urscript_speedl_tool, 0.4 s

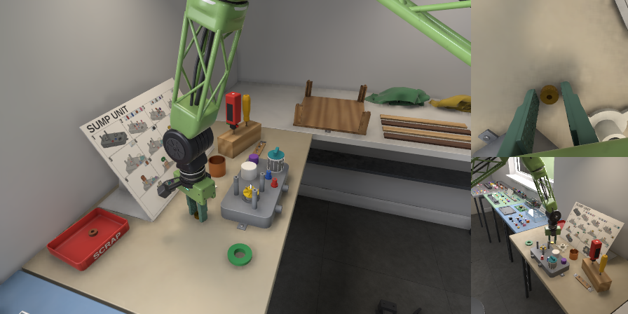R -112 546 558, 0 100 0, -73 0 68, 32. Camera 546, -1 53 85, 100 2 0

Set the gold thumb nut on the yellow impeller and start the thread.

speedl(in_tool([0.000, 0.000, 0.000, 0.00, 0.00, 0.00]), a=5)
rq_move(226)
